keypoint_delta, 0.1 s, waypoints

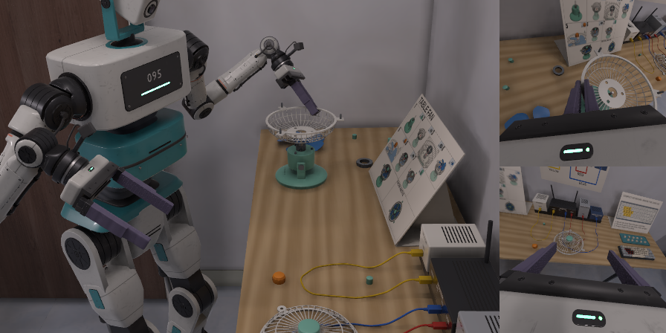R -207 596 954, 81 55 -19, -17 -9 -98, 128. L 174 723 1795, 51 68 -53, -39 -36 -85, 8. Base. Camera 917, -2 45 89, 100 5 0

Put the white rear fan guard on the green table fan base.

R499500500 L499519499503502507497496493 B500500500
